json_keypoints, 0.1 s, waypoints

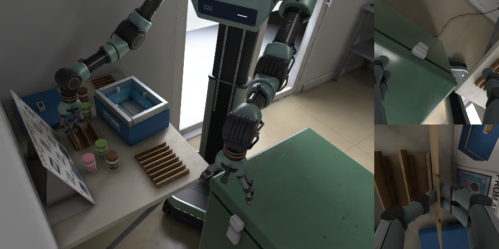R 559 -451 927, 11 -6 -99, 86 -49 12, 0, tips 0 -7 145, 12 8 146, -12 8 146. L 657 238 1086, 0 0 -100, 0 -100 0, 126, tips 0 75 145, 12 -74 147, -12 -74 147. Base. Camera 1221 328 1806, -70 -28 -66, -43 90 7
{"right": {"points": [545.8, -443.3, 1046.2, 550.2, -445.6, 925.9, 567.4, -455.5, 928.4], "thumb": [0.0, -6.8, 144.7], "index": [11.5, 8.1, 146.2], "middle": [-11.5, 8.2, 146.2]}, "left": {"points": [657.3, 237.4, 1206.0, 656.9, 164.5, 1086.0, 657.0, 310.6, 1086.1], "thumb": [0.0, 75.1, 145.4], "index": [11.5, -74.1, 146.5], "middle": [-11.5, -74.1, 146.5]}, "base": [0.0, 0.0, 0.000]}

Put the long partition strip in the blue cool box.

{"right": {"points": [505.3, -420.9, 1127.2, 509.2, -423.3, 1006.9, 526.8, -433.4, 1009.4], "thumb": [0.0, 5.6, 138.8], "index": [11.5, -2.2, 142.1], "middle": [-11.5, -1.8, 141.2]}, "left": {"points": [657.1, 237.3, 1205.9, 657.0, 164.4, 1085.8, 657.0, 310.5, 1085.9]}, "base": [0.1, 0.1, 0.000]}
